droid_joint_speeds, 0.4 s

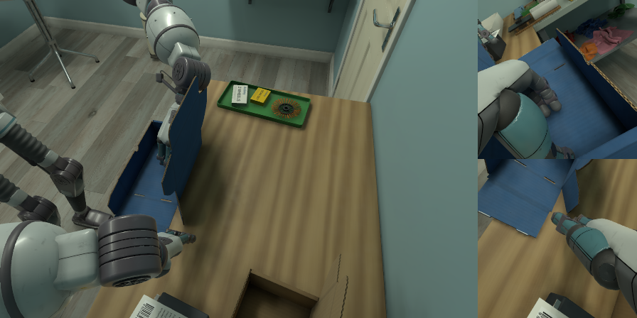R joints 82 44 -64 76 81 -82 -58, 768 -331 875, -4 -40 -92, 9 91 -40, 36, tips 74 127 92, 38 177 119, 6 189 126. L joints 84 41 -83 92 102 -55 -51, 645 55 824, -9 -2 -100, 3 100 -3, 61, tips 21 -17 153, 29 -98 154, 6 -99 154. Torso joints 496. Base. Camera 972 -471 1529, -14 61 -78, 97 23 0

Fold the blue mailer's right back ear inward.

[-0.01, -0.05, -0.07, 0.17, -0.04, 0.05, 0.18, 0.70, 0.006, -0.001, -0.002, 0.000, 0.002, 0.000, 0.000, 0.000, 0.000, 0.00, 0.00, 0.00, 0.00, 0.00, 0.00, 0.01, 0.62, 0.000, 0.000, 0.000, 0.000, 0.000, 0.000, 0.000, 0.000, 0.000, -0.001, 0.000, 0.000, 0.000]
